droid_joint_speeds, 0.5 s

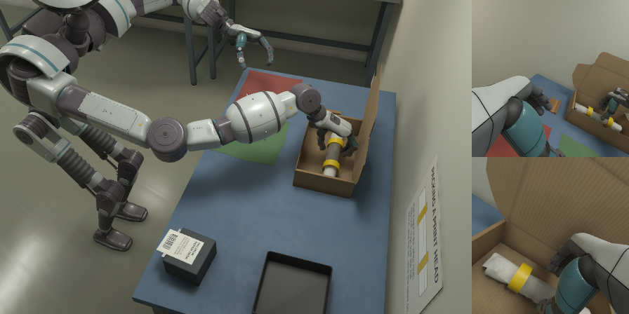R joints 107 8 -65 52 40 -67 42, 1039 27 926, 5 3 -100, 100 0 5, 56, tips 21 20 153, 30 96 155, 6 96 155. L joints 67 75 -32 134 43 -58 113, 688 269 1053, 44 -63 -64, -82 -58 1, 83, tips 21 -6 153, 30 -110 155, 5 -110 155. Torso joints 385. Base. Camera 997 -1006 1939, -20 65 -74, 96 29 0

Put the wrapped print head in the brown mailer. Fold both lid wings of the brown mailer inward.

[0.09, 0.11, 0.00, 0.26, -0.01, -0.17, 0.06, 0.53, 0.000, 0.000, 0.000, 0.000, 0.000, 0.000, 0.000, 0.000, 0.000, 0.00, 0.00, 0.00, 0.00, 0.00, 0.00, 0.00, 0.30, 0.000, 0.000, 0.000, 0.000, 0.000, 0.000, 0.000, 0.000, 0.000, 0.002, 0.000, 0.000, 0.000]
